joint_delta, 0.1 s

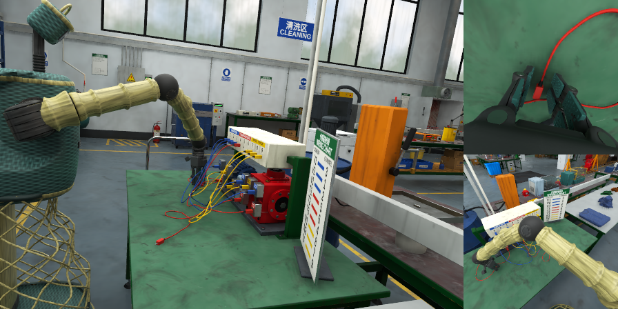R joints 112 -15 39 71 -47 -54 114, 789 235 22, 6 -8 -100, 80 60 0, 36. Torso joints 580. Base. Camera 390 -1522 533, 31 93 -18, 95 -29 10

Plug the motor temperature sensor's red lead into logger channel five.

R500500500500500500500464 B500500500
